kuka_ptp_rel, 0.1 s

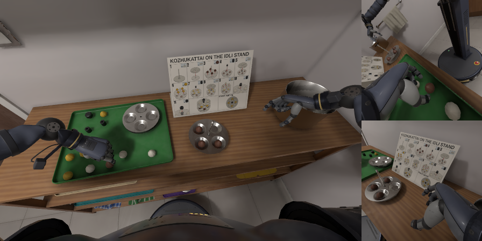R joints 4 70 -5 87 112 -66 -23, 463 -418 152, -19 46 -87, 92 38 0, 52, tips 15 1 124, 15 92 125, 6 44 74, -10 40 66, -22 39 60. L joints 63 77 -94 110 115 -55 -88, 346 292 57, 0 0 -100, 23 97 0, 31, tips 15 -15 124, 15 -79 125, 6 -43 74, -10 -40 66, -22 -39 59. Torso joints 800. Base. Head -3 55. Camera 122 -4 640, 57 -3 -82, -6 -100 0

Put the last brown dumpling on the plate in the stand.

R: PTP_REL {A1 -0.08, A2 -0.03, A3 0.02, A4 -0.01, A5 0.00, A6 0.04, A7 -0.06}
R: GRIP(51.9)
L: PTP_REL {A1 -1.99, A2 0.00, A3 2.20, A4 -0.02, A5 -0.46, A6 -0.36, A7 0.20}
L: GRIP(31.9)
